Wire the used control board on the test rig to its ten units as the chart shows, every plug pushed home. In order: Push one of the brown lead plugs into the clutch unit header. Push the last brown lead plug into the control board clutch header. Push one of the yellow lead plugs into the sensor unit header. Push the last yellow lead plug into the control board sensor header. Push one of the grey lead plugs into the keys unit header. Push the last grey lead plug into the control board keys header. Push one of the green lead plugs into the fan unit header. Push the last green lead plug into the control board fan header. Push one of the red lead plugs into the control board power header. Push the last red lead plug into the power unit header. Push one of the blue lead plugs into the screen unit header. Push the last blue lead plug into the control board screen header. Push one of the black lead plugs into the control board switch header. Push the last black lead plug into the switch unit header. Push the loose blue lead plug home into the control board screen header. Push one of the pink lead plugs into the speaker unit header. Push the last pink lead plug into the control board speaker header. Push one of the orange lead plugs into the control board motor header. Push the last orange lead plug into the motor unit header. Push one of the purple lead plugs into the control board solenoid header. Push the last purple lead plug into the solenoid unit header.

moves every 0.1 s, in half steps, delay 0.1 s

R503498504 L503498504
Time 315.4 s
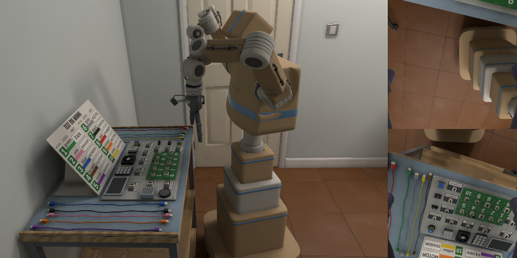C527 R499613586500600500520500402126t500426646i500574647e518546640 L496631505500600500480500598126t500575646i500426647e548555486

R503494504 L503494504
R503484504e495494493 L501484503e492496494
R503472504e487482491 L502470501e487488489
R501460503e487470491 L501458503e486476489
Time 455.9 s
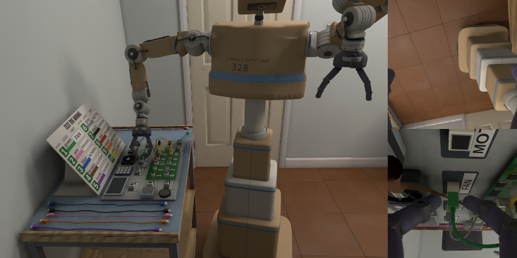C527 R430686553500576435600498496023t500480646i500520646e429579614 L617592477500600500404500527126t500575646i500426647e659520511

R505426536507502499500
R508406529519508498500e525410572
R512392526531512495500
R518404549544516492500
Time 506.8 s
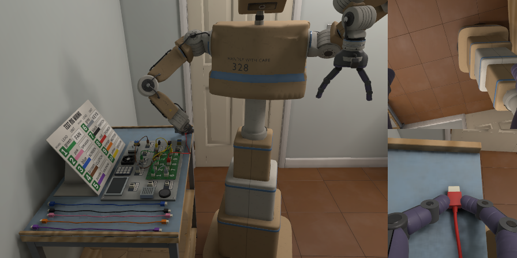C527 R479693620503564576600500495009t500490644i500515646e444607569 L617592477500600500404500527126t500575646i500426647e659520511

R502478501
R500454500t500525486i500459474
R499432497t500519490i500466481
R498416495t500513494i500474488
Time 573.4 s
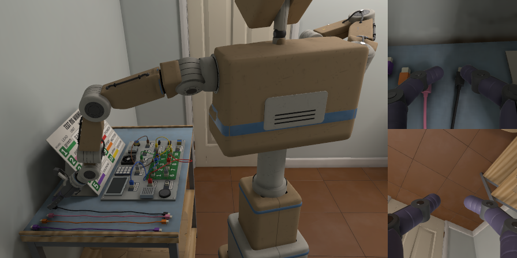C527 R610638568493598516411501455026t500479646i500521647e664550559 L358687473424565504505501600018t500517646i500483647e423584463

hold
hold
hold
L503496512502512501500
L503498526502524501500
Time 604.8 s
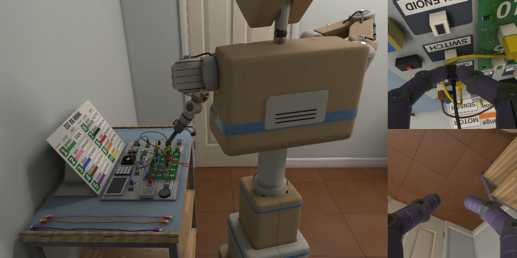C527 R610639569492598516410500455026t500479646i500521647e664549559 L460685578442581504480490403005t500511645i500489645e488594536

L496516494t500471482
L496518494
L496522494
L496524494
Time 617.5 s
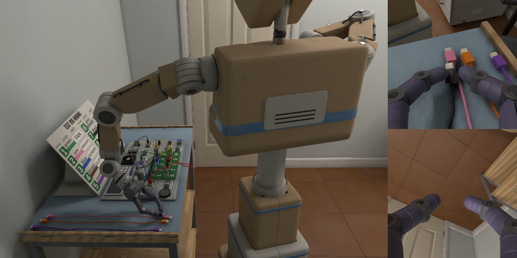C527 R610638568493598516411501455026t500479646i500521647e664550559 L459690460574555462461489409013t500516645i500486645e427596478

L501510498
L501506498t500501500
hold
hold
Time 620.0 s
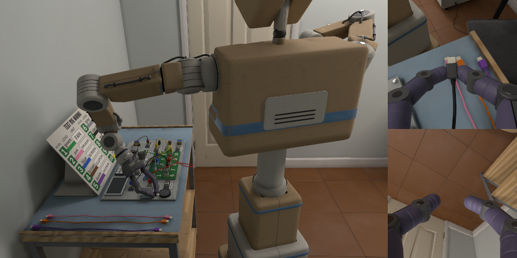C527 R610638568493598516410501455026t500479646i500521647e664550559 L456668463558571460451491413006t500512646i500489646e421576463

L488450607527536536500t500472483i500539473
L490476624532538535500t500470481i500542469
L493492628536540535500
L493496623539538535500e500498578
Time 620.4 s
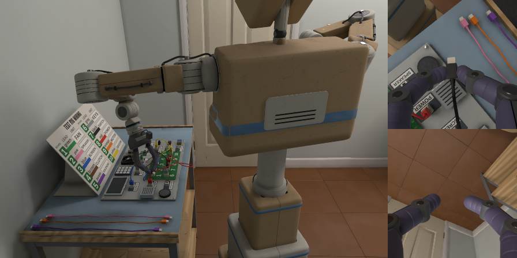C527 R610639569493598516410501455026t500479646i500521647e664550559 L452660486527590466432493427005t500511645i500489646e421572464

L495494615542538532500e502490572
L496494614543538530500e505484563
L500496614547538527500e507490555
L504498611549536524500
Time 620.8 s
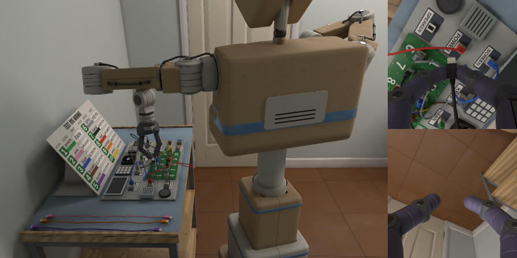C527 R610638568493598516411501455026t500479646i500521647e664550559 L450660512499600490416494447005t500511645i500489646e421571478

L509498614550538520500
L514500613549536517500
L518500618551536514500
L521500621553536510500
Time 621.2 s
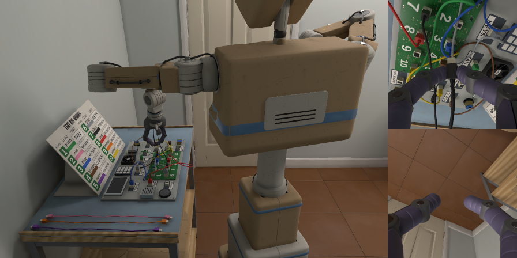C527 R610638569493598516411501455026t500479646i500521647e664550559 L452660537488596527405497469005t500511645i500489646e423572486

L520500623552536508500
L518502622551532505500
L514518612546528502500e506536505
L511544592540524500500
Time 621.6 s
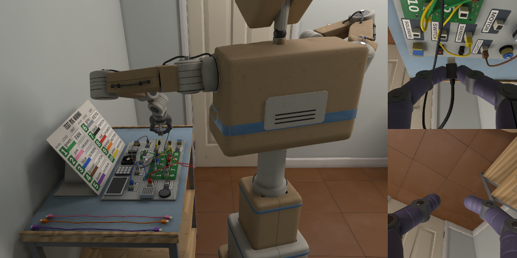C527 R610638568493598516410501455026t500479646i500521647e664550559 L456661564494580559400499492005t500511645i500489646e423578486

L510562561531520500500
L507570528525514499500
L504564506518510500500
L502552496512506499500
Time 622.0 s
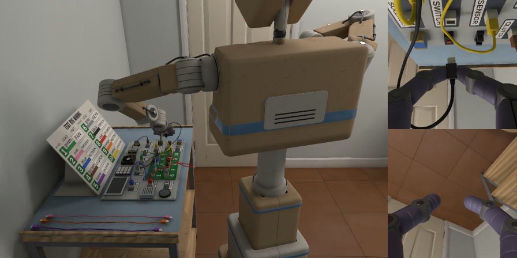C527 R610639569493598516411501455026t500479646i500521647e664550559 L458674576503568574400500504005t500511645i500489646e427588490

L502536496
hold
L501502498502500501500t500475486i500537476
Lt500481490i500530483
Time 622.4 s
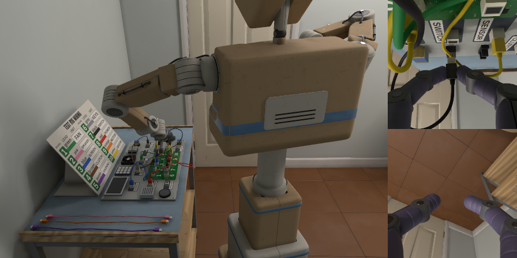C527 R610638569493598516410501455026t500479646i500521647e664550559 L458680576505565576400500506005t500511645i500489646e429594491

Lt500487494i500522489
L500498496502504501500
L499502497504514502500t500486494
L496504498504518502500
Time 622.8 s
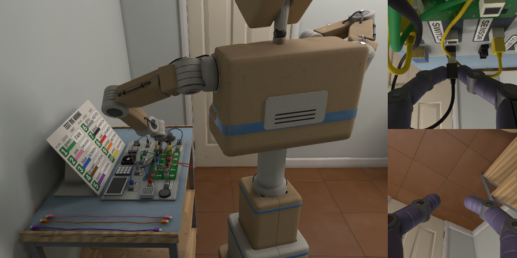C527 R610639569493598516410501455026t500479646i500521647e664550559 L458680576506564576400500508006t500512645i500489646e429594491

L498504499502516501500
L498506499503512499500
L499508497
L502510496
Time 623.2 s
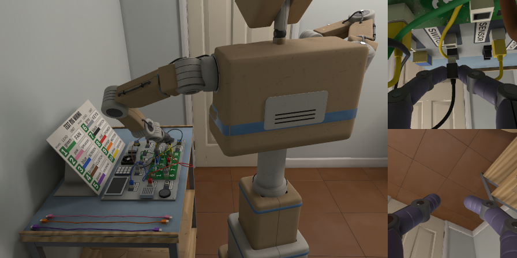C527 R610638569493598516410501455026t500479646i500521647e664550559 L458682576514563576402499518006t500512646i500489646e429595490

L501508498t500484492i500523488
L500510500t500480490i500528485
L500510500t500477488i500532481
L500508500t500474486i500536477
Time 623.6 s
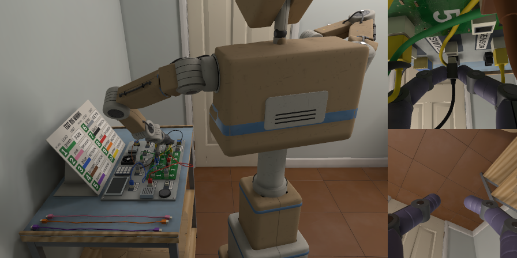C527 R610639569493598516410501455026t500479646i500521647e664550559 L458684576514564576402499518006t500512646i500489646e430596491

L501496498500500500500t500471482i500541471
L499494497503502499500t500470481i500542469
L499496497504502500500
hold
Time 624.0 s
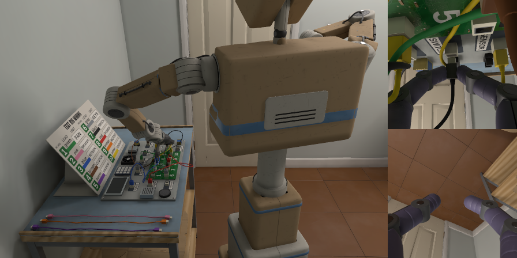C527 R610639569493598516410501455026t500479646i500521647e664550559 L458684576514564575402499518005t500511645i500489646e430596491

hold
hold
L500492500505502498500
L498488499508502497500
L490490493
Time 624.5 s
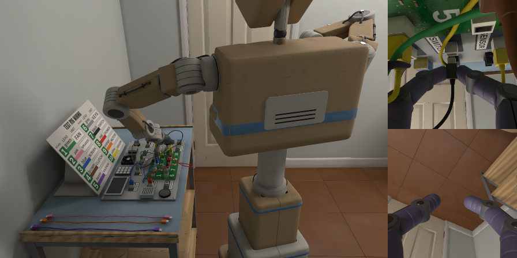C527 R610639569493598516411501455026t500479646i500521647e664550559 L458684576514563576402499519005t500511645i500489646e430596491

L484494488
L485500486
L489504490t500473484i500540472
L496506494t500478489i500534480
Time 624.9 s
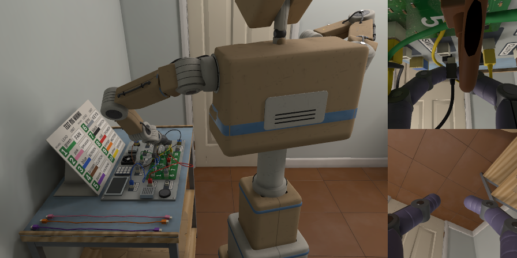C527 R610638568493598516411501455026t500479646i500521647e664550559 L455684574515562577402500519005t500511645i500489646e429596489

L503506499t500484493i500526487
L509502504t500486494i500522490
L514498507t500484492i500524488
L518496509t500480490i500528484
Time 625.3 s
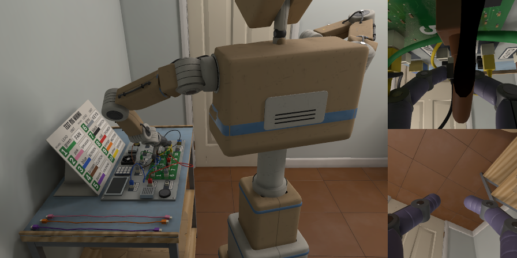C527 R610638568493598516410501455026t500479646i500521647e664550559 L455685574515562577402500519006t500512646i500489646e430597489

L519496511t500477488i500532481
L520496514t500475486i500536477
L520498514t500472483i500539473
L519498511t500470481i500542469
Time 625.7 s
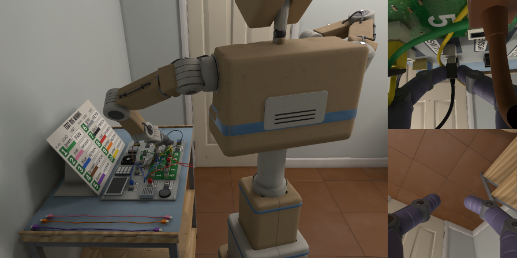C527 R610638569493598516410501455026t500479646i500521647e664550559 L458685577515562577402500520005t500511646i500489646e430597491

L518498509
L515498505
L510498503
L506500501
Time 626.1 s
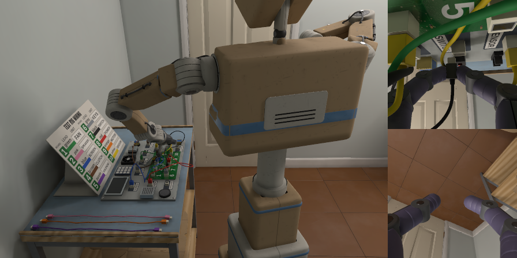C527 R610639569493598516411501455026t500479646i500521647e664550559 L461685579515562577402500519005t500511645i500489646e432598493

L505504503t500475486i500537476
L505502503t500481490i500529483
L506498501t500486494i500522490
L503492499
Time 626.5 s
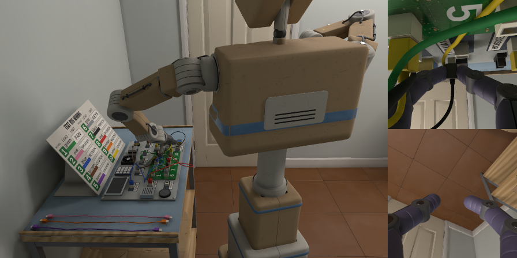C527 R610638569493598516410501455026t500479646i500521647e664550559 L461686579515562577402500519005t500511645i500489646e433599493

L500486496i500522489
L491482491
L486482487
L483488485
